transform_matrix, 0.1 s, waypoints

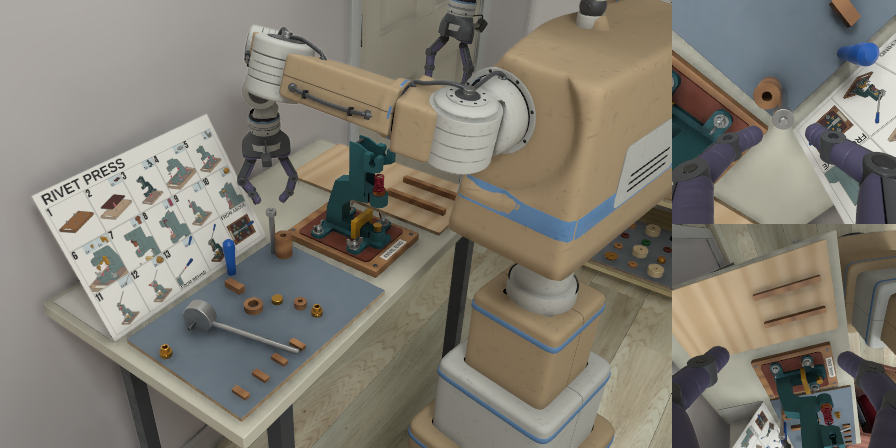R 421 -204 286, 3 17 -98, -99 17 0, 89, tips 0 -53 146, 0 53 146. L 489 247 151, 0 -1 -100, 58 82 0, 35, tips 0 26 146, 0 -25 147. Base. Camera -429 935 853, 60 -57 -56, -69 -72 0
right matrix: -0.165 -0.986 0.030 0.421 -0.970 0.167 0.174 -0.204 -0.176 0.000 -0.984 0.286; gripper: 0.089; thumb: 0.000 -0.053 0.146; index: 0.000 0.053 0.146
left matrix: -0.817 0.576 0.002 0.489 0.576 0.817 -0.005 0.247 -0.005 -0.003 -1.000 0.151; gripper: 0.035; thumb: 0.000 0.026 0.146; index: 0.000 -0.025 0.147
base: 0.000 0.000 0.000

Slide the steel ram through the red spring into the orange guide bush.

right matrix: -0.165 -0.986 0.030 0.421 -0.971 0.167 0.173 -0.204 -0.176 0.000 -0.984 0.286; gripper: 0.091
left matrix: -0.817 0.576 0.002 0.489 0.576 0.817 -0.005 0.247 -0.005 -0.002 -1.000 0.131
base: 0.001 0.000 -0.001
